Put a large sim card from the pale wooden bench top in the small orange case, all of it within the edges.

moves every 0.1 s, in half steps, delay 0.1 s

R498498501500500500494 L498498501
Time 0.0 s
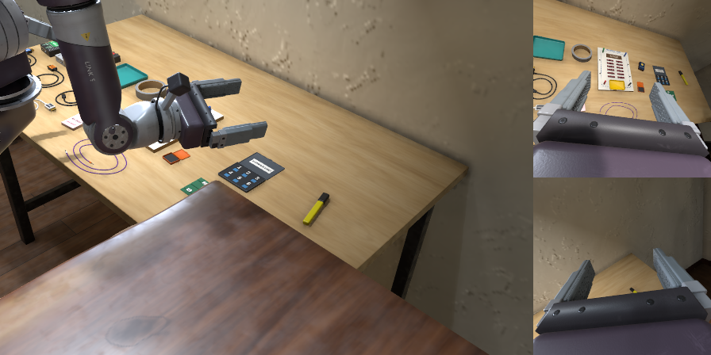C537 R502611450589506545542525413094e432543434 L388629556577550539555479419094e326539506

R494504508501502502500
R491512518502504508493
R483530537503506516500
R474548561504510524494
R463560573503514528500
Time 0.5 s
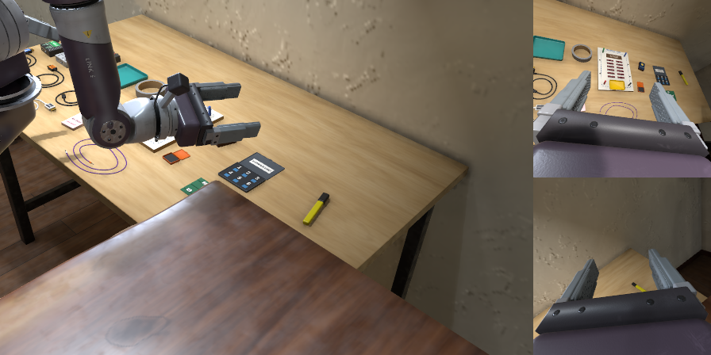C537 R500616456590513542537530412074e432542437 L388629556577550539555479419094e326539506

R457566573502514531494
R451568569500512532500
R448568565499512530493 L497500499
R442570561497514530500
R439570558495514529494
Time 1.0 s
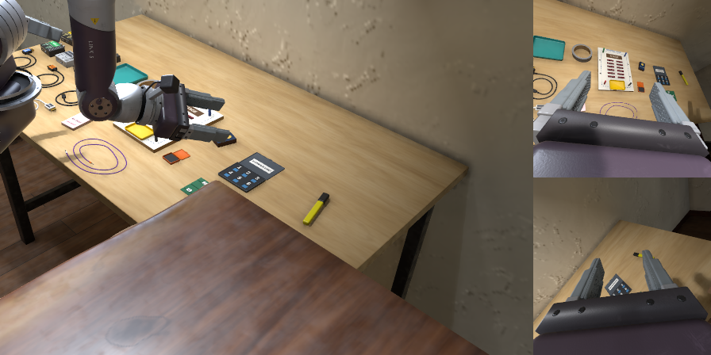C537 R487636476587540529513539409062e435545459 L388629556577550539555479419094e326539506

R435568553492514528500
R433568547492514526493
R429568540490514527500
R426570537490514527494
R424572531487514525500
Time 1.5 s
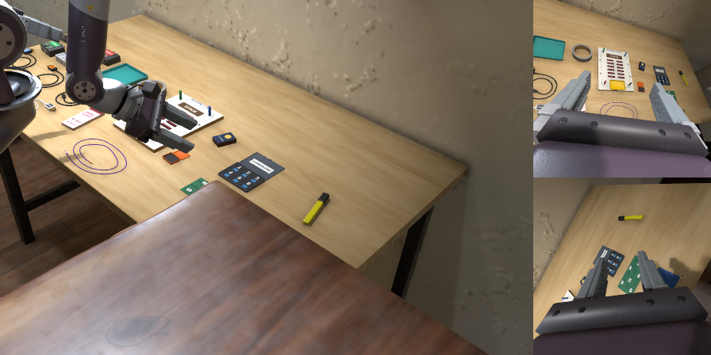C537 R469655489577562514492532406043e429551485 L388629556577550539555479419094e326539506

R424572525487514523493
R423574517484514522500
R425576508484516522494
R429580496482516521500
R437584483481518519500
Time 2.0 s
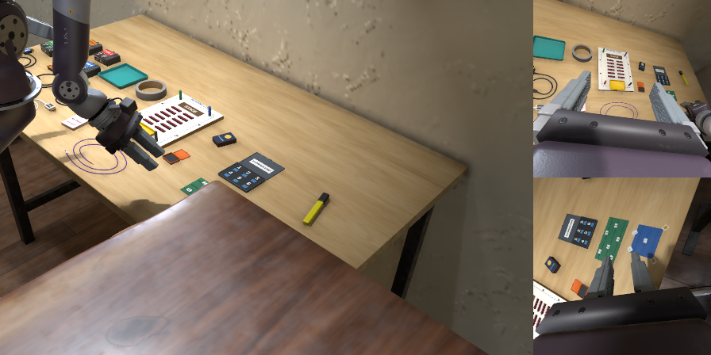C537 R450676492565576494474515405030e415565506 L388629556577550539555479419094e326539506

R454580469482516516500
R476570457485512511500
R493552458489508506500
R502530468492504502500
R503512482
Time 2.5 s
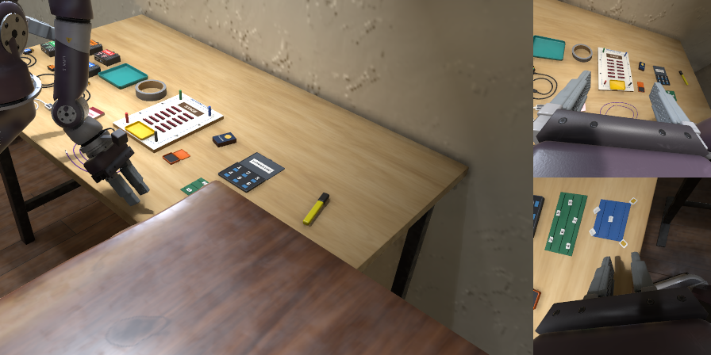C537 R444693484557579477463500407030e415581511 L388629556577550539555479419094e326539506

hold
R499498498
R499498498
hold
R505500496e506500492
R515500493e518500486
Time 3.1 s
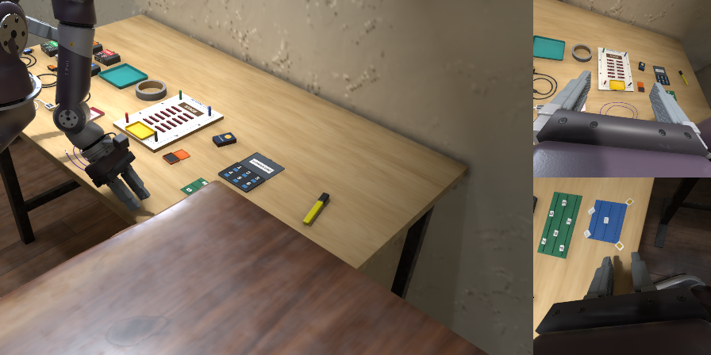C537 R445694483557579477463500407030e416581510 L388629556577550539555479419094e326539506

R525504487e534504482
R535508484e547508476 Le500500500
R537512484
R535516484
R523520488
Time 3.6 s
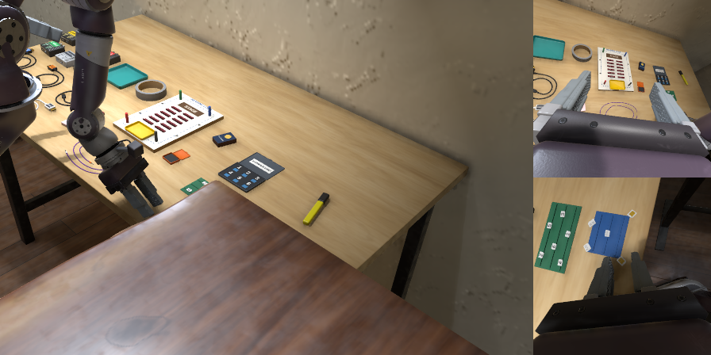C537 R454697479557579477463500407030e427584504 L388629556577550539555479419094e326540506

R513520494
R505516496
R499510498
R497504499
hold
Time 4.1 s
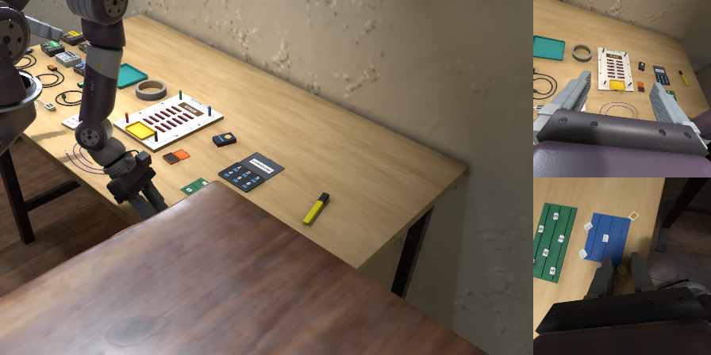C537 R456701479557579477463500407030e430588503 L388629556577550539555479419094e326540506

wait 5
R497498497
hold
R499500498
hold
hold
hold
R497500499
